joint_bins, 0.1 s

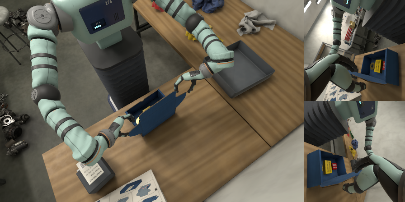R joints 63 39 -38 53 157 -116 -72, 536 -157 1056, 11 43 -89, -61 74 28, 43, tips 13 12 104, 18 67 105, 3 67 105. L joints 53 36 -26 70 141 -110 -61, 517 128 1052, 16 -40 -90, 53 81 -26, 42, tips 13 -12 105, 18 -67 105, 3 -67 105. Torso joints 339. Base. Camera 791 -159 1710, -41 19 -89, 53 84 -6

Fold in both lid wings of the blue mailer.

127 122 134 120 125 118 124 136 127 128 128 128 128 128 128 128 128 126 125 129 125 127 127 120 134 128 128 128 128 128 128 128 128 128 127 128 128 128
